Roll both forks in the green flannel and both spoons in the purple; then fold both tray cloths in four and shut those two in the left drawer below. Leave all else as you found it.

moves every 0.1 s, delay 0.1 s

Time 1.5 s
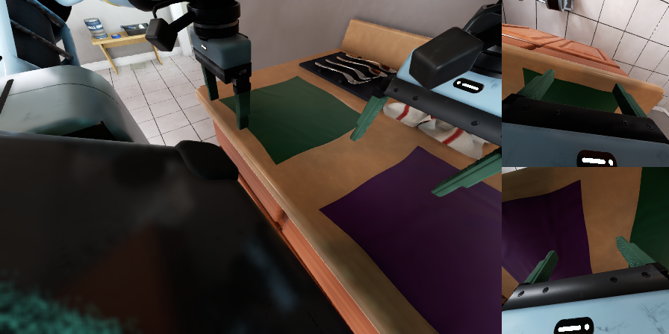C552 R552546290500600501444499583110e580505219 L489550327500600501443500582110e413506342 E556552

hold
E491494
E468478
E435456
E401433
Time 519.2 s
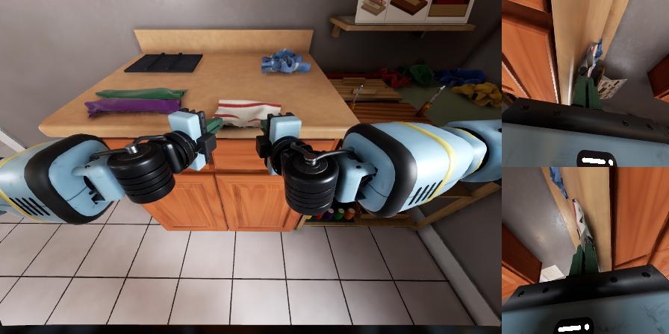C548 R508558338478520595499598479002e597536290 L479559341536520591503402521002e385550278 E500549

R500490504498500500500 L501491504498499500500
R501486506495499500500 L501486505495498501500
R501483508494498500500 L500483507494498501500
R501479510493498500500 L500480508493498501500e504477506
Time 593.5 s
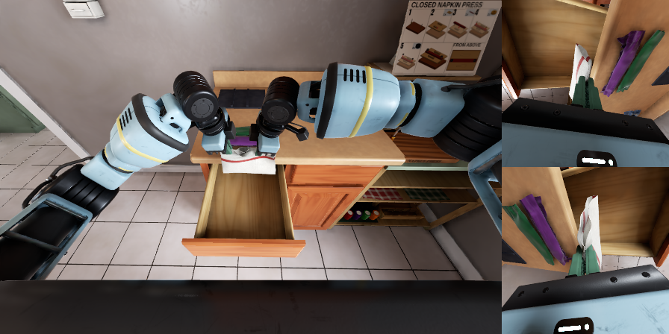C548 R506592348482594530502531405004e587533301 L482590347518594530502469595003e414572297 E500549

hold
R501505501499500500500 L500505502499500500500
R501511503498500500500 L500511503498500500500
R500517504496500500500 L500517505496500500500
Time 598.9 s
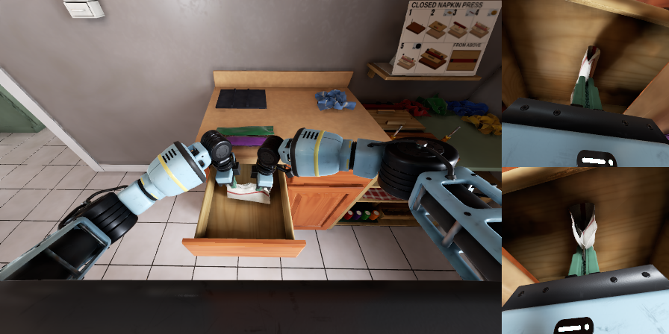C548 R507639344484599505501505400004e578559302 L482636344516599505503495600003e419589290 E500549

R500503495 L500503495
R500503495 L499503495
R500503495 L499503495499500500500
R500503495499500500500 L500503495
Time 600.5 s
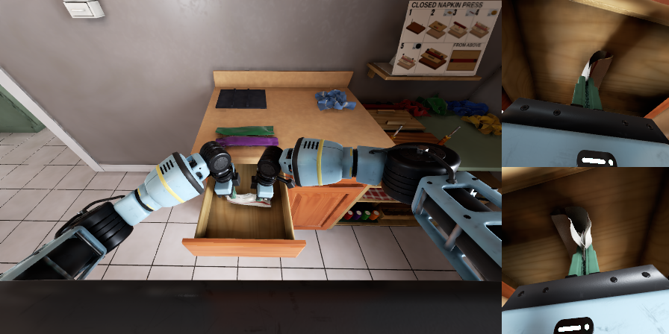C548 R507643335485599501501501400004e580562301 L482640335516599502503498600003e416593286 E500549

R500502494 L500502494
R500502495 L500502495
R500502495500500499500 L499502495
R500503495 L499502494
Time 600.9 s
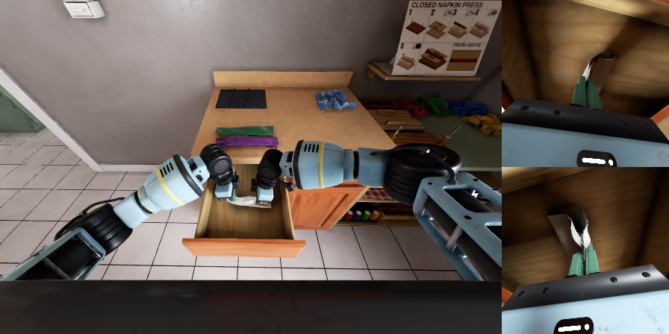C548 R507644333485599501501501400004e581562301 L482641333515599501503499600003e415593285 E500549

R500503494e499497501 L500502494
R500502494 L500502495500500501500
R500501495 L500502495
R501502495 L500502495
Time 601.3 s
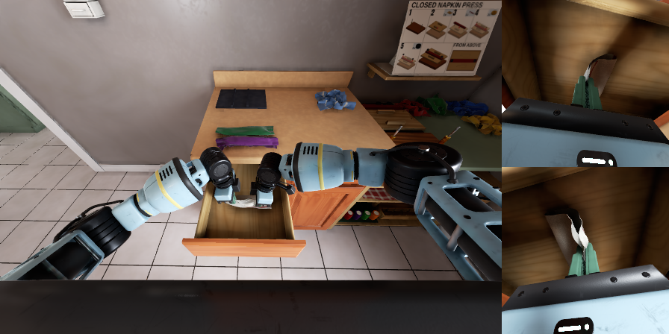C548 R507645330485599501501501400004e581561301 L482642330514599501503499600003e414594284 E500549

R501502495 L500502495
R500502495500500499500 L499503495
R500503495 L499503495
R500502496 L500501496
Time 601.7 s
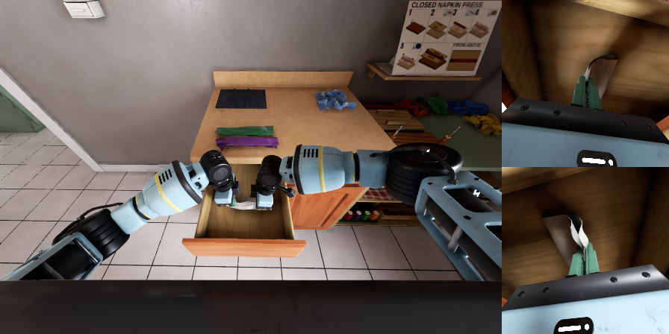C548 R507646328486599501501501400004e581562301 L482643328514599501503499600003e414595283 E500549

L500500498500500501500
hold
hold
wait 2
R500501500 L500501500501500500500
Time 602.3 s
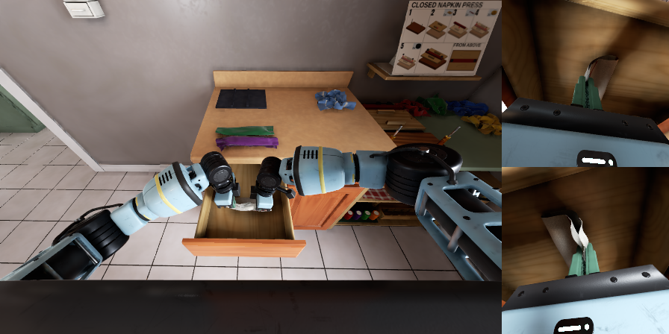C548 R507646328486599501501501400004e581562301 L482643328514599501503499600003e414595283 E500549

R500503499502500500500 L500504499502500500500
R500505499503500500500 L499506499503500500500
R500505499504500500500 L499505499504500500500
R500505499504500500500 L500505499504500500500
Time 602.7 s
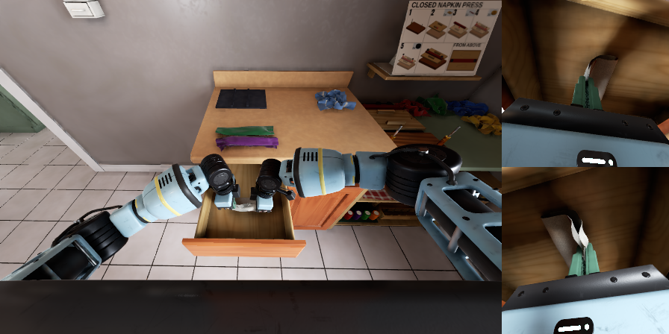C548 R507648328486599504501504400004e581562301 L482645327514599505503495600003e412597281 E500549

R501505499504500500500 L500505499504500500500
R501505499504500500500 L500505499504499499500
R500505499504500500500 L500505499504499499500
R500505499504500500500 L499506499504500500500
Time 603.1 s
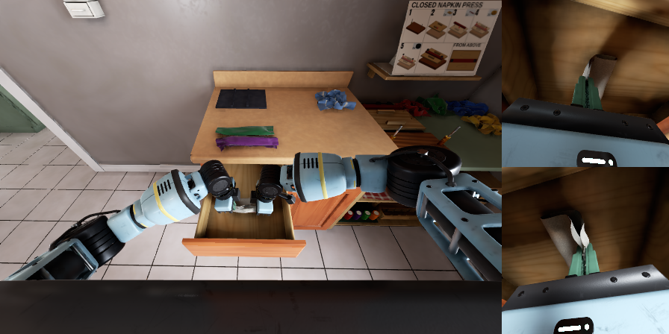C548 R507650327486598511501511401004e582563301 L482647327515598511502489599003e411598279 E500549

R500504499504500500500 L500506499504500500500
R500504499504500500500 L500505499504500500500
R500504500504500500500 L500504500504500500500
R500504500505500500500 L500505500505500500500
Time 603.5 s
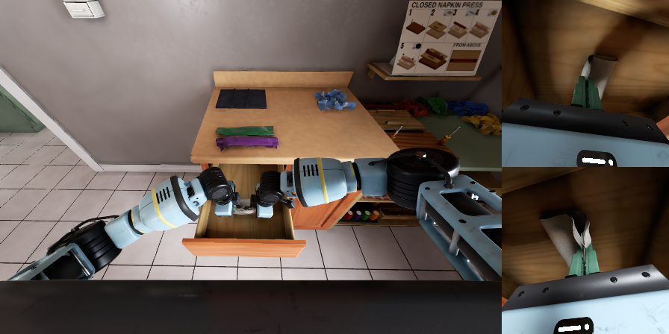C548 R507652327486598516501517401004e582565300 L482649327515597517502483598003e410599277 E500549

R500505500505500500500 L500506500505500500500
R500505500505500500500 L500506499505500500500
R500504501505500500500 L500505500505500500500
R500504501505500500500e499501500 L500505500505500499500
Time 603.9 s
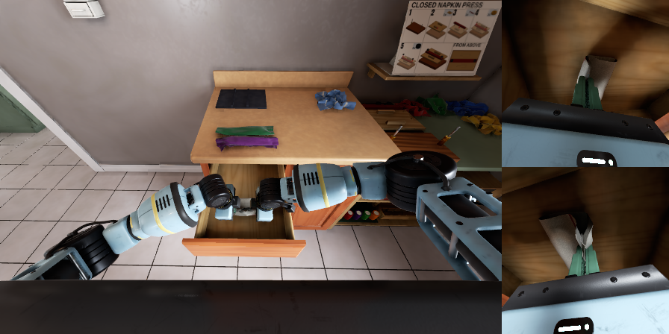C548 R507654327486596524500524403004e583566300 L482651326515596524503475597003e408601275 E500549

R500505500505500500500e498501500 L500505501505500499500
R500505500506500500500 L500505501506500500500
R500505500506500500500 L500505501506500500500
R501505500505500500500 L500506500506500500500
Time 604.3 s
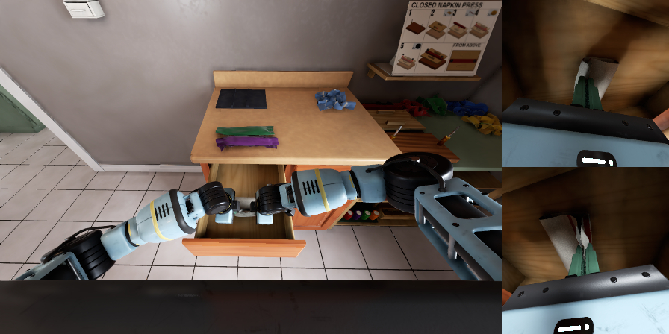C548 R507656327485594532500532405004e582568299 L482654327515594532503467595003e407602273 E500549

R501505501505500499500 L500505500505499500500
R500505500504500499500 L499505500504499500500
R500503500502500500500 L499503501503500500500
R500502500501500500500
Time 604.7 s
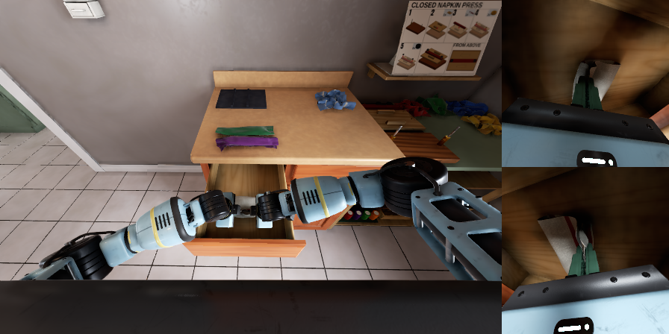C548 R507657327486591538501538408004e582570299 L482656327515591538502461592003e406604271 E500549

hold
hold
R500500500
hold
hold
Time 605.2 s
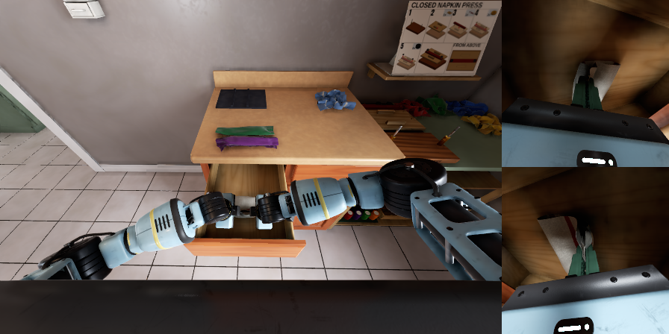C548 R507657327486591538500539408004e582570299 L481656327515591539502461592003e406604270 E500549

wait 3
R501501500499500500500 L500500500
R501500499498500500500 L500499499499500500500
R501498498498500500500 L500498498498500500500
R500497496496500500500 L500496496496500501500
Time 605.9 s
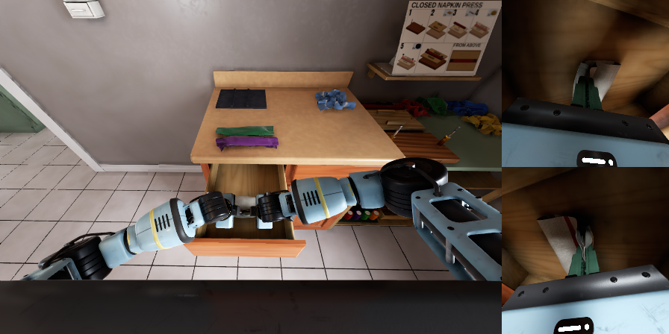C548 R507657327486592537500537407004e582569299 L482655326516592537502462592003e406604271 E500549

R500496496495500500500 L500496495495500501500
R500496495495500500500 L500496495495500500500
R500497494495500500500 L500497495495500500500
R500497494495500499500 L499497495495500501500
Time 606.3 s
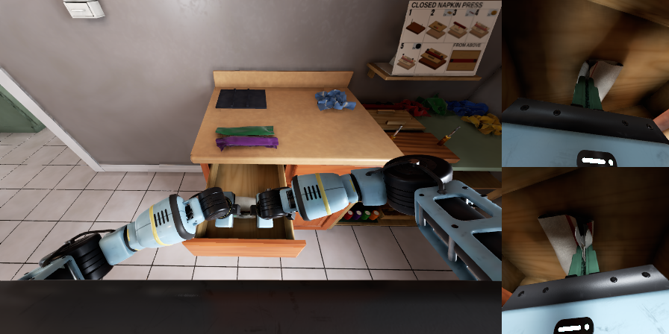C548 R507655325486594530500530405004e583568299 L482654324515594530502469595003e407603272 E500549

R500497494495500499500 L499497495495500501500
R500497494495500500500 L500498494495500500500
R500497495495500500500 L500499494495500500500
R500498496 L500499496
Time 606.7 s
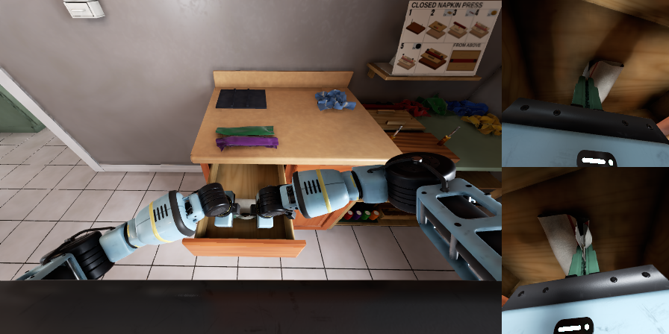C548 R507654322486596523501523403004e583566300 L482653322515596523502476597003e407602273 E500549

R500499497498500500500 L500499498498500500500
hold
hold
R501500501500500500540 L500500500500500501540
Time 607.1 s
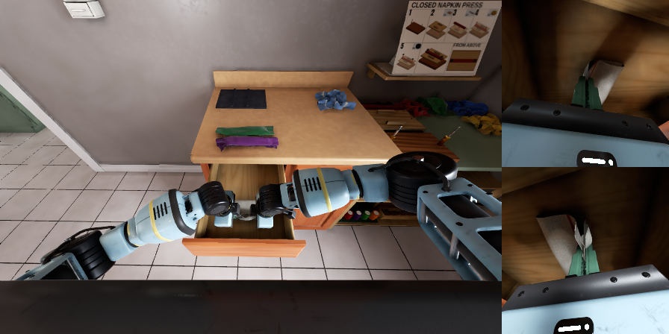C548 R507654321486597521501521402004e583566300 L482653321515597521502478598003e407602273 E500549

R501500500500500500540 L500500500500500500540
R500500500501500500539 L500500500500500500540
L500500500500500500527
hold
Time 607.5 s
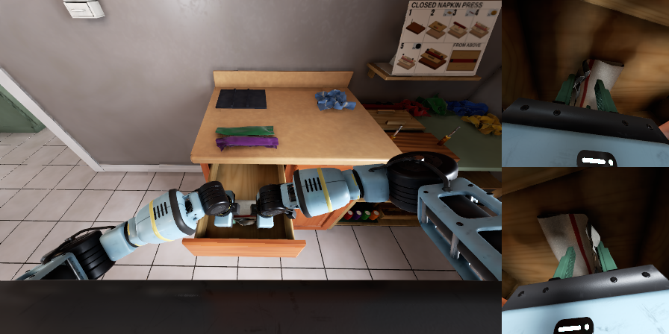C548 R507654322486597522501522402050e583566300 L482653321514597521503478598050e407602273 E500549

L500500500
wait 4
R500498500 L500498500
R500495500500500500503 L500495500501500500503
R500491500501500500500 L499491499
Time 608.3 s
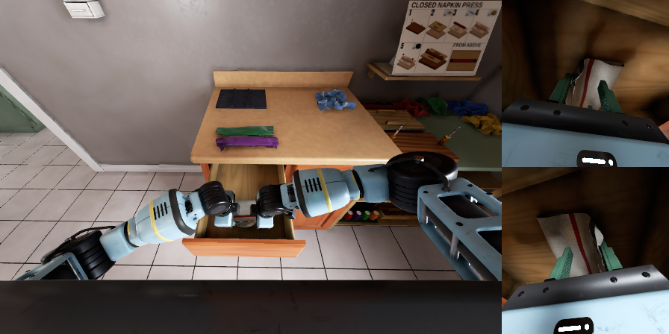C548 R507653321486597522501522402050e583565300 L482652321514597522503478597050e407602273 E500549

R500488499 L499489499502500500500
R500485498501500500500 L499486498
R501482498501500501500 L498483498501500499500
R503479498e508485501 L497480498
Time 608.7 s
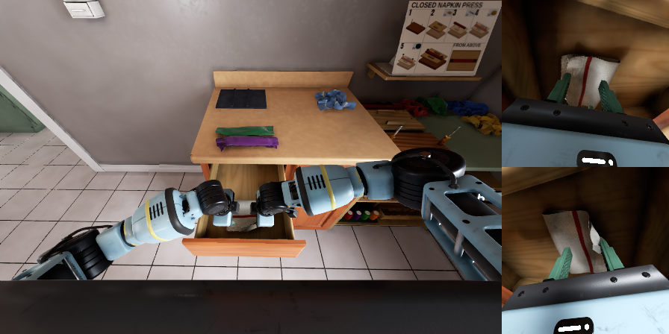C548 R507648321486596523501524403053e586562300 L481646320515596524502476597053e406600274 E500549

R504476498500499501497e509482501 L495478498500500499497
R505473501499499502500e512482500 L494475501499501499500
R507471504498500502494e515482498 L492474504498501498496
R509469507499500502500e516480497 L491471507
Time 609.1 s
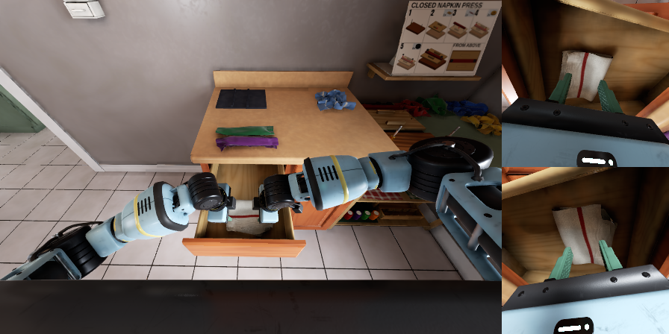C548 R509637321483596523501523403046e591554300 L479636321517596523503476597046e403597276 E500549

R509468508499499502496 L489470508498501498495
R510470508498499502500 L489472508498501498500
R509472508498500502500 L490474508
R507477506 L493479507499500499500
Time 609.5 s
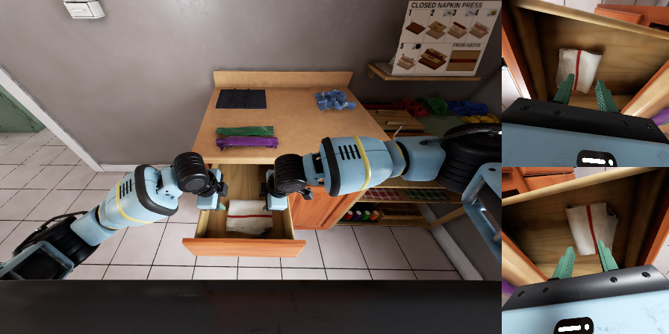C548 R513623324480596521501521402042e597547298 L475624324520596521503478598041e399591279 E500549

R505483505499500501500 L494485505499500499500
R503491503 L497492503
R501498501500500500497 L499497501
R500500500500500500497
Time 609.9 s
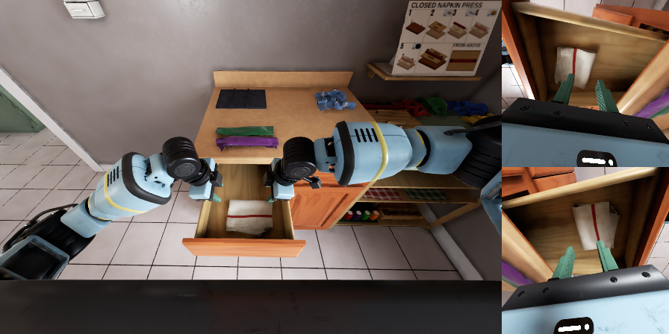C548 R515617326479596520501520402042e599545297 L473618326521596520502479598041e399590280 E500549

R500500500
hold
hold
R501496500500502500500 L499496500500498500500
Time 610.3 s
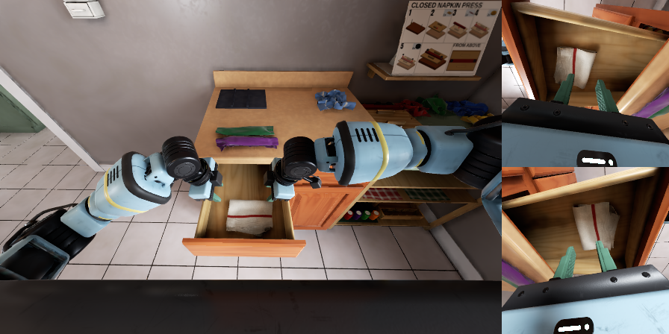C548 R515617326479596520501520402039e599545297 L473618326521596520502479598041e399589280 E500549

R502491500500506501500 L498491501500494499497
R504485501501511501500 L497485502500489498500
R505482502501514501497 L496481502500486498500
R506479503500517502500e504487498 L496478502500483498500
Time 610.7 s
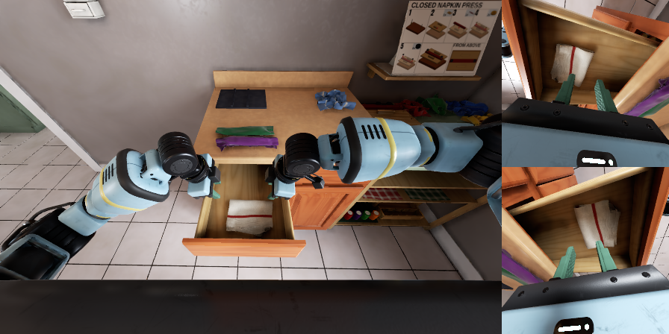C548 R517612326481595523486521403037e601542296 L471612327520595523488479597038e399588281 E500549

R506478503500518502500 L496477502500482498497e500489509
R507477502501518502500 L495477502500482498500e496482510
R506476502501518502500 L494476503500482498500e495478511
R507477502500518502500 L495477502500482498500e496478511
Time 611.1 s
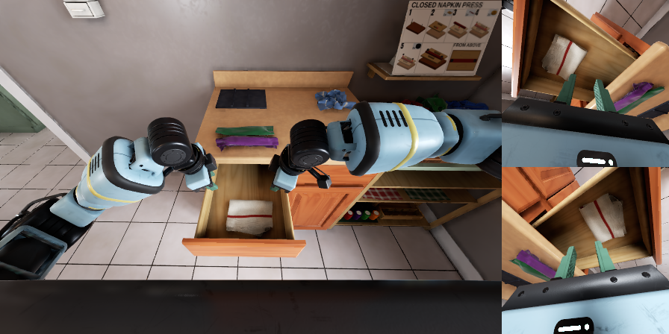C548 R520601327485594529460521411036e603536295 L469602328516595528461480590035e398582285 E500549

R507477502500518502496 L495477502500482498497e496478510
R507477502501518502500 L495477502500482498500e497478509
R507479502500518502500 L494478502500482498500e497478509
R507480502499518503500 L495481502499483497500e496479507
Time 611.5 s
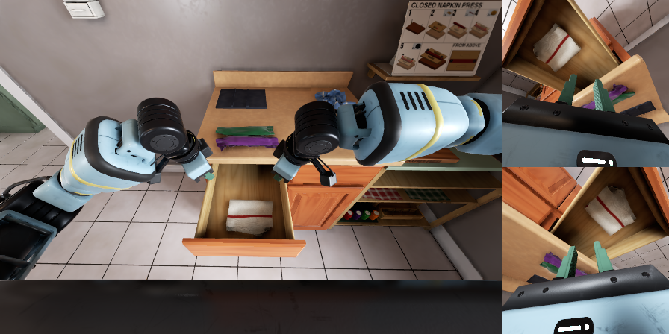C548 R523592328490594533437519425032e603531294 L467592329511594532438481576032e397572289 E500549

R507481503499518504500 L495483502499483496500e495479505
R507482503500518504500 L495483502499482495500e495479504
R508485502500518504500 L496485502499482495500e495481504
R508484501499517504500 L496485502499483496500e496480504
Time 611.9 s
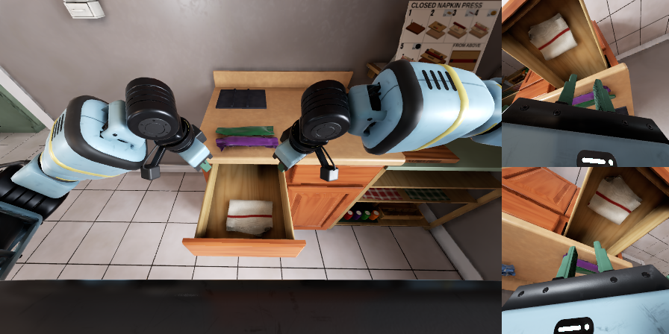C548 R526584329493594534418514445032e605528293 L465584330509594533419487557032e395563291 E500549

R508483502499517505497 L495485502499483496497e497480503
R508484502499518504497 L495485502500482495500e495480501
R508485502499518504500 L495486502500482495500e495479501
R507484502500517504500 L495486502499483496500e496479501
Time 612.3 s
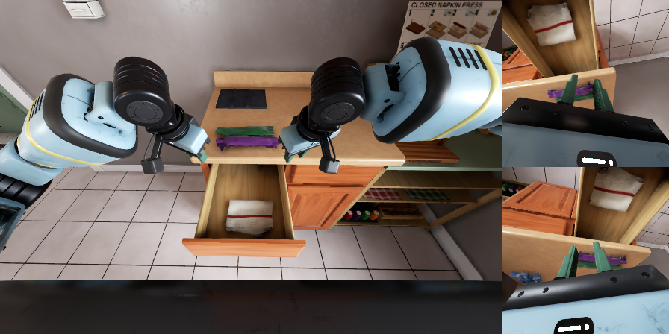C548 R529577330496594534405508469029e606525291 L463578331506594535406494533029e393554292 E500549

R508484501500517505500 L495486501499483496500e497479501
R508485501499517504500 L496486501499483495500e497479500
R507488501499516504500 L497488501499484496500e496481499
R504489502500512503500 L497490501500488497500e498484499
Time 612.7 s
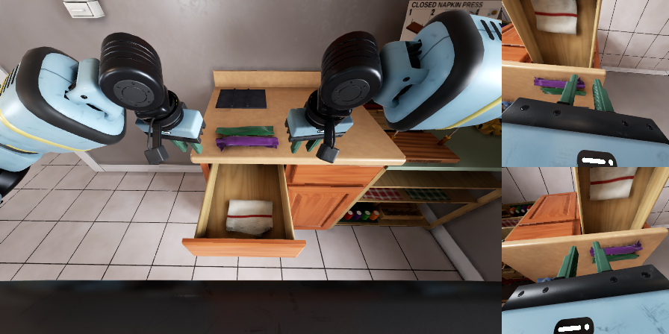C548 R533571330499594534400501493029e608522289 L462572331504594534400501509029e391545292 E500549

R504492501500508502500 L498493501500493498500e498489499
R502496500 L499497501499497499500e498493499
Le500497500
L500500500500500500500
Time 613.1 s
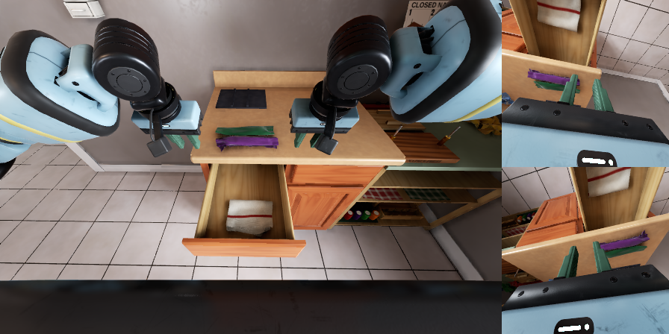C548 R534568331499594534400499501029e608521289 L461570332503594534400502502029e391542292 E500549

hold
hold
B500498500
B500495500
B501492500
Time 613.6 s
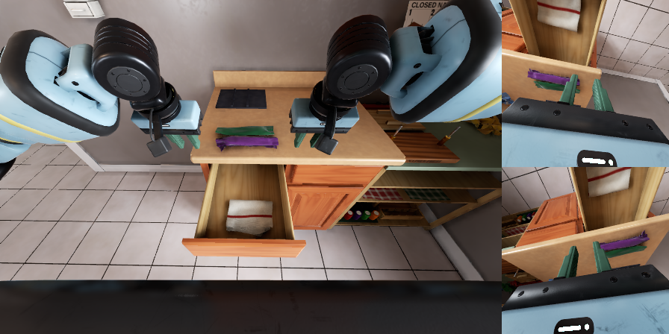C548 R534568330500594534400499500029e609521289 L461570331503594534400503502029e392542292 E500549

L501500500 B501489500
B502486500
B502482500
B502479500
